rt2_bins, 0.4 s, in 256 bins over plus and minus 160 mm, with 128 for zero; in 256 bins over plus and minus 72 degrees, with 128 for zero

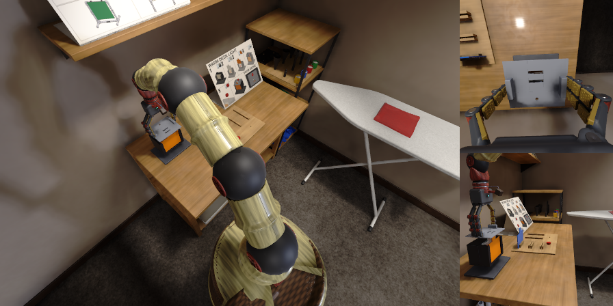R 768 -45 184, 0 0 -100, -12 99 0, 123. Camera 36 144 945, 43 -37 -82, -65 -76 0

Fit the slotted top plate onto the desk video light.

0 128 126 127 128 128 128 39
